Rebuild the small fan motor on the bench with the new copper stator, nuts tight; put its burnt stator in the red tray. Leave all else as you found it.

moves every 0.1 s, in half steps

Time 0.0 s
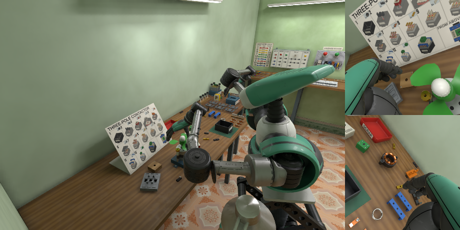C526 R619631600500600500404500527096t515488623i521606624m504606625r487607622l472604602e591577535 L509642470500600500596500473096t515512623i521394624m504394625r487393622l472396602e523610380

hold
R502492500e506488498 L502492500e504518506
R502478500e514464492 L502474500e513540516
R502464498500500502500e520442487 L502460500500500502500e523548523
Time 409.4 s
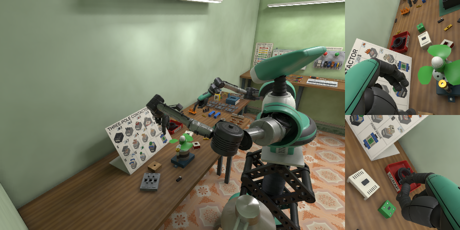C526 R555641562500600500401500512000t533578594i529610622m505540564r490537559l478537554e651626592 L491623462501600500488501401038t515480624i524427626m506427626r490460566l478461560e549588388

done
